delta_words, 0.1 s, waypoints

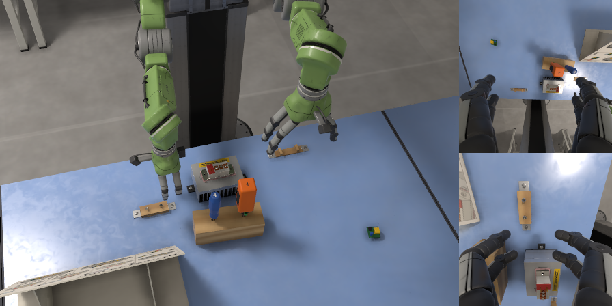R -114 1217 791, 1 100 1, -29 0 96, 70, tips 18 -48 146, 18 38 141, -18 36 138, -18 -39 141. L 199 899 709, 0 100 0, -96 0 -28, 126, tips 18 74 147, 18 -74 147, -18 -74 147, -18 74 147. Base. Camera 1319, 4 81 59, 100 -5 0

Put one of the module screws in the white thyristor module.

R left 11 down 11 near 7 tipnear 1 ccw 1 close 11t500506497i500493489m500494493r500508489 L right 0 B501500500
